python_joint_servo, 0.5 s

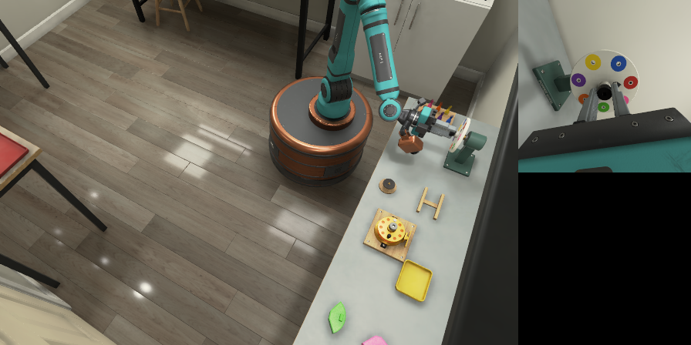R joints 49 -7 134 -59 -57 130, 571 -342 935, 100 -5 0, 0 6 100, 24. Base. Camera 330 -1342 1952, -26 46 -85, 89 45 -3
arm.servo_j([0.855, -0.119, 2.347, -1.034, -0.988, 2.262])
arm.gripper.move(0.024)
base.move(0.000, 0.000, 0.000)

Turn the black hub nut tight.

arm.servo_j([0.856, -0.116, 2.346, -1.032, -0.994, 1.997])
arm.gripper.move(0.039)
